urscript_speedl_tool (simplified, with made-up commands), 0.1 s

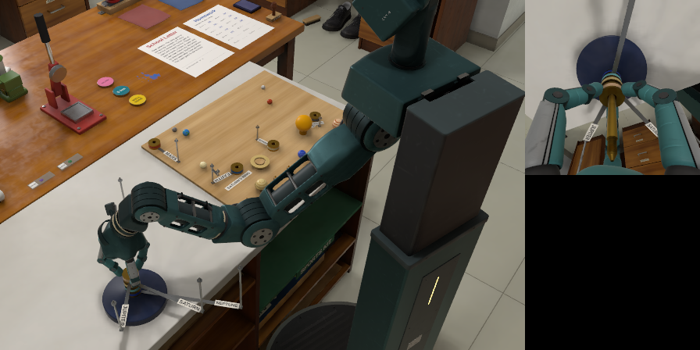R -277 1066 805, 1 100 0, 100 -1 -8, 30, tips 0 -24 152, 20 11 152, -20 12 152. Base. Camera 1167, 1 69 73, 100 -2 0

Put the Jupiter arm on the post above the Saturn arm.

speedl(in_tool([0.000, 0.000, 0.000, 0.00, 0.00, 0.00]), a=5)
rq_move(229)
set_thumb([0.000, 0.000, 0.000])
set_index([0.000, 0.000, 0.000])
set_middle([0.000, 0.000, 0.000])
set_base([0.000, 0.000, 0.00])
